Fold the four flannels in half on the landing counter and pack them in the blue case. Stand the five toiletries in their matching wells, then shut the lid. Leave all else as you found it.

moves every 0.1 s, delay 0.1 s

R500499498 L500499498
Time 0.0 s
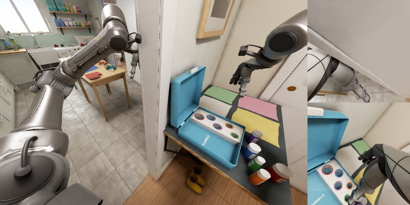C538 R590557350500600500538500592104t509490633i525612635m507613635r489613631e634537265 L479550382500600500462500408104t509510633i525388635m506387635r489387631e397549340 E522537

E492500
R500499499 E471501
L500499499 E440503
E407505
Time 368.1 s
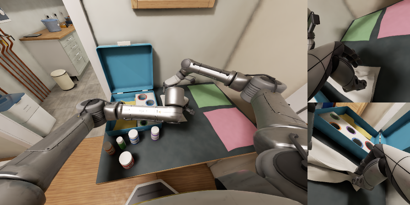C547 R523625386495600499402495483001t516532635i521549633m506550635r488551632e605567327 L538622344501600502443502418045t514480634i525419635m507419635r488418631e435585314 E488546

Rt503525492 L499499499500495500500
Rt503525492
Rt503525492
Rt503525492
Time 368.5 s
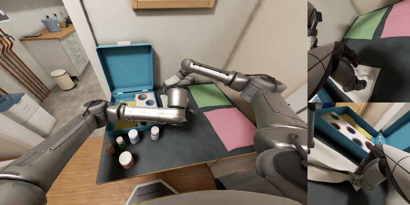C547 R523625386495600499402495483001t516532635i521549633m506550635r488551632e605567327 L538622344501600502449502414045t514480634i525419635m507419635r488418631e437586314 E488546

Rt503525492
Rt503525492
Rt503525492 Le499484506
Rt503525492 Le496469511
Rt503525492 L500499499500500500500e497462512
Rt503525492 Le499464510
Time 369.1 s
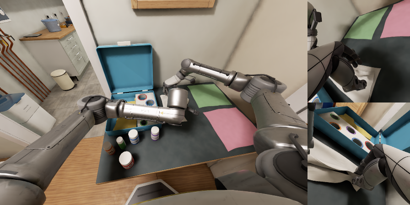C547 R523625386495600499402495483001t516532635i521549633m506550635r488551632e605567327 L538622344501600502449502414045t514480634i525419635m507419635r488418631e436580316 E488546

Rt503525492 L499498498e498475506
Rt503525492 Le498490502
Rt503525492
Rt503525492
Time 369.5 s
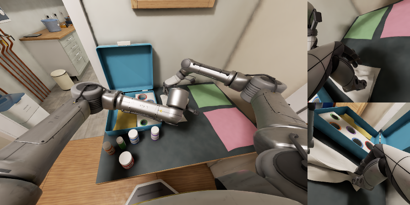C547 R523625386495600499402495483001t516532635i521549633m506550635r488551632e605567327 L538622344501600502449502414045t514480634i525419635m507419635r488418631e435569319 E488546

Rt503525492
Rt503525492
Rt503525492 L500500499500498500500
Rt503525492 L500500499500496500500
Rt503525492 L500501499500494500500
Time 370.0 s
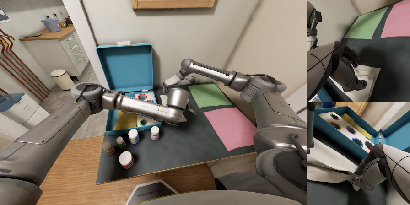C547 R523625386495600499402495483001t516532635i521549633m506550635r488551632e605567327 L538622344501600501450502413045t514480634i525419635m507419635r488418631e435569319 E488546

Rt503525492 L499502500500491500500
Rt503525492 L500503500500489500500
Rt503525492 L501503499500488500500
Rt503525492 L501503500501487500500
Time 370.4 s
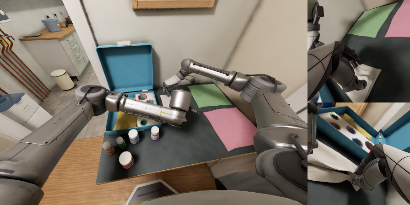C547 R523625386495600499402495483001t516532635i521549633m506550635r488551632e605567327 L539624344501600501462501408045t514480634i525419635m507419635r488418631e439571319 E488546

Rt503525492 L501503500501486500500e514503499
Rt503525492 L500504499500486500500
Rt503525492 L500504499500487501500
Rt503525492 L501503500500487501500
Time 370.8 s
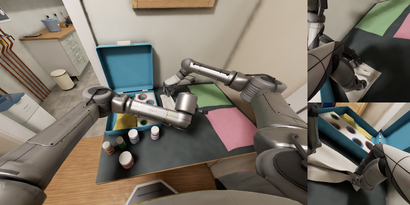C547 R523625386495600499402495483001t516532635i521549633m506550635r488551632e605567327 L539625345501600501482501402045t514480634i525419635m507419635r488418631e444573318 E488546

Rt503525492 L501504500500487500500
Rt503525492 L501504500500487500500e514500498
Rt503525492 L501504499500486500500e516491500
Rt503525492 L500503499500487500500e515486501
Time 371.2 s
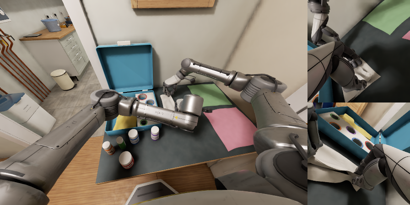C547 R523625386495600499402495483001t516532635i521549633m506550635r488551632e605567327 L540627345500600501502501400045t514480634i525419635m507419635r488418631e450575317 E488546

Rt503525492 L500502500501489500500e513485501
Rt503525492 L500501500501492500500e511487501
Rt503525492 L500500499500494500500e509489501
Rt503525492
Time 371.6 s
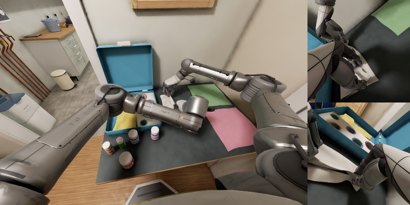C547 R523625386495600499402495483001t516532635i521549633m506550635r488551632e605567327 L540629346500600501519501402045t514480634i525419635m507419635r488418631e456569317 E488546

Rt503525492 L499499499500499500500
Rt503525492
Rt503525492
Rt503525492
Rt503525492 L499501499e502498500
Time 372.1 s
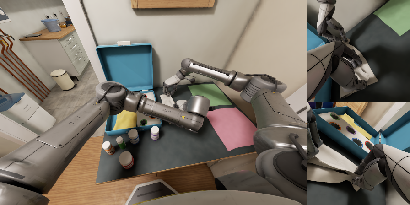C547 R523625386495600499402495483001t516532635i521549633m506550635r488551632e605567327 L540629345500600501522501402045t514480634i525419635m507419635r488418631e457567317 E488546

Rt503525492 L499503499e502496500
Rt503525492 L499503500e502493501
Rt503525492 L498503500e502493501
Rt503525492 L498502499e502494501
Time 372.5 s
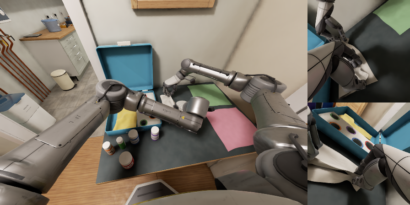C547 R523625386495600499402495483001t516532635i521549633m506550635r488551632e605567327 L540631346500600501522501402045t514480634i525419635m507419635r488418631e457566318 E488546

Rt503525492
Rt503525492
Rt503525492
Rt503525492
Rt503525492 L499500499
Rt503525492 L499501499
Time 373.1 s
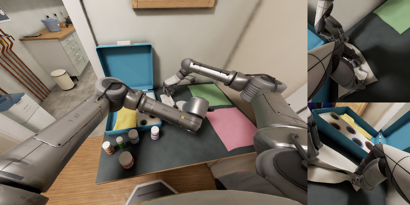C547 R523625386495600499402495483001t516532635i521549633m506550635r488551632e605567327 L540631346500600501522501402045t514480634i525419635m507419635r488418631e457564318 E488546

Rt503525492 L499501499
Rt503525492 L499501499
Rt503525492 L499501499
Rt503525492
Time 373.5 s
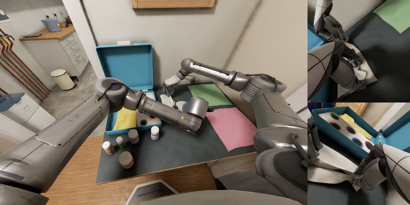C547 R523625386495600499402495483001t516532635i521549633m506550635r488551632e605567327 L540632346500600501522501402045t514480634i525419635m507419635r488418631e457564318 E488546

Rt503525492 L500501499
Rt503525492
Rt503525492 Lm500499501
Rt503525492
Rt503525492
Rt503525492 L499502498
Rt503525492
Rt503525492
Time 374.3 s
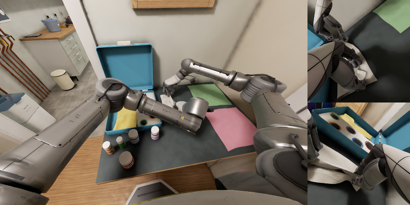C547 R523625386495600499402495483001t516532635i521549633m506550635r488551632e605567327 L540632346500600501522501402045t514480634i525419635m507419635r488418631e458564318 E488546

Rt503525492
Rt503525492
Rt503525492 Lt500501501
Rt503525492
Rt503525492 L499501499
Rt503525492 L499501499501500500500m499499501
Rt503525492
Rt503525492 Lt500501500
Rt503525492
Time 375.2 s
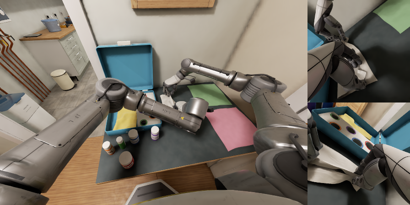C547 R523625386495600499402495483001t516533635i521549634m506550635r488551632e605567327 L540632346500600502522502402045t514480634i525419635m506418636r488418631e457564318 E488546

Rt503525492
Rt503525492 Lm500498500
Rt503525492
Rt503525492 Lm501498500
Rt503525492 Lt500501499m501499500
Rt503525492
Rt503525492 Lt500500499r500501500
Rt503525492 Lt501496500i500504500m500504500r500504500
Rt503525492 Li500505500m500505500r500505500
Rt503525492 Li500505500r500505500
Rt503525492 Lt501496500i500505500m500505500r500505500
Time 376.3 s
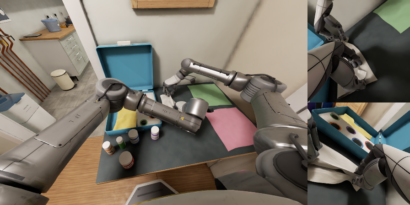C547 R523625386495600499402495483001t516533635i521549634m506550635r488551632e605567327 L540632346500600502522502402042t514479634i525422635m507420635r489421631e458564318 E488546

Rt503525492 Li500505500m500505500r500505500
Rt503525492 Li500505500m500505500r500505500
Rt503525492 Lt501496500i500505500m500505500r500505500
Rt503525492 Lt501495500i500505500m500505500r500506500
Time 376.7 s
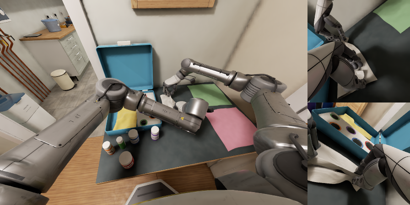C547 R523625386495600499402495483001t516533635i521549634m506550635r488551632e605567327 L540632346500600502522502402035t514478634i525428635m507425635r489428632e458564318 E488546

Rt503525492 Li500505500m500505500r500506500
Rt503525492 Lt501494500i500505500m500505500r500506500
Rt503525492 Lt501494500i500505500m500505500r500506500
Rt503525492 Lt501493500i500505500m500505500r500506500
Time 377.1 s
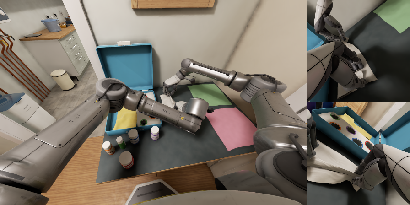C547 R523625386495600499402495483001t516533635i521549634m506550635r488551632e605567327 L540632346500600502522502402028t514476634i525434636m507429635r489435632e458564318 E488546

Rt503525492 Lt501493500i500506500m500506500r500506500
Rt503525492 Lt501492500i500506500m500506500r500506500
Rt503525492 Lt501492500i500506500m500501500r500506499
Rt503525492 L500502498t501492499i500506499m500500499r500506499
